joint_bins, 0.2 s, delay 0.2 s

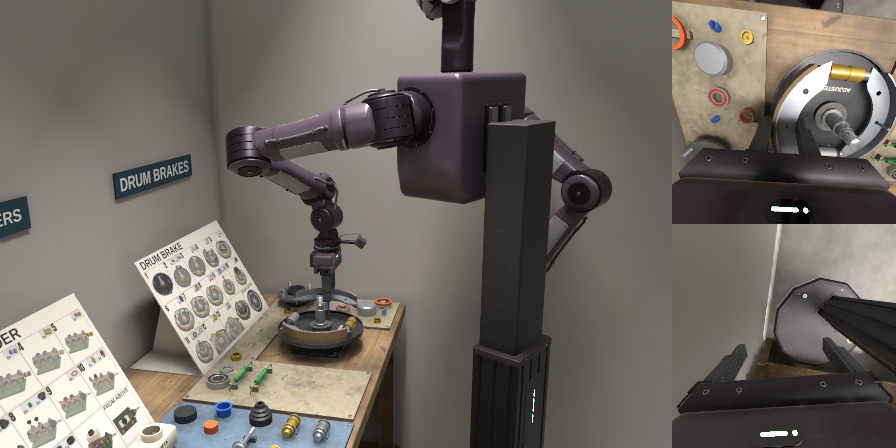R joints -56 1 1 92 0 -35 135, 26 -233 727, 0 -1 -100, -71 71 -1, 110. L joints 78 35 -114 111 -64 -20 13, 346 122 957, 0 0 -100, -49 87 0, 32. Torso joints 923. Base. Camera -675 1167 1502, 67 -70 -24, -73 -68 -2

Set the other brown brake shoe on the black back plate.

128 128 128 128 128 128 128 255 125 127 127 124 131 127 123 52 128 128 128 128
